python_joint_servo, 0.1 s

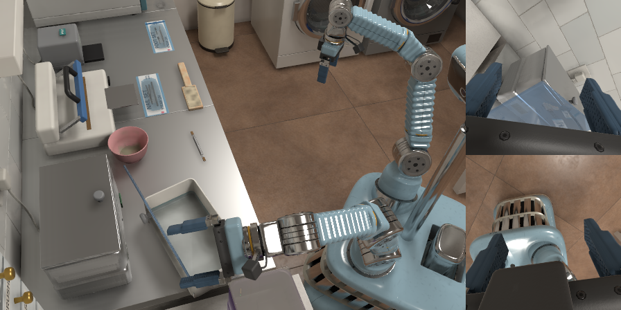R joints -22 10 2 68 -20 110 19, 425 -202 923, 0 0 -100, 0 -100 0, 94. L joints 37 4 -15 40 21 47 -161, 405 715 1128, 80 57 -19, 50 -45 74, 94. Torso joints 244. Camera 140 1034 1891, 30 -58 -76, -88 -48 2
right.servo_j([-0.385, 0.173, 0.035, 1.183, -0.345, 1.914, 0.323])
right.gripper.move(0.094)
left.servo_j([0.647, 0.068, -0.259, 0.707, 0.366, 0.813, -2.803])
left.gripper.move(0.094)
torso.move(0.244)

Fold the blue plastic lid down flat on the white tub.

left.servo_j([0.664, 0.140, -0.262, 0.625, 0.406, 0.807, -2.799])
